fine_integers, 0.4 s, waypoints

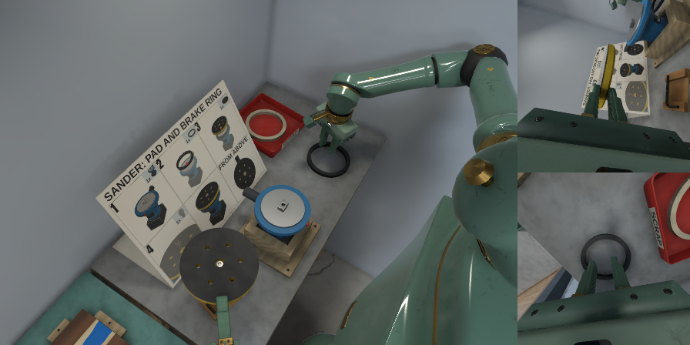R 381 -428 966, 1 -1 -100, 94 -35 1, 26. L 351 125 1084, 63 -78 1, 0 -2 -100, 16. Base. Camera 209 309 1810, 27 -53 -81, -85 -52 6
38084,-42837,96630,25713,17852,99,2619,35112,12476,108373,-6532,18166,-18486,1561,0,0,0

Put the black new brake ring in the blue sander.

31739,-42312,91822,25790,17911,43,2619,35109,12474,108416,-6525,18125,-18511,28,-1,-6,-1
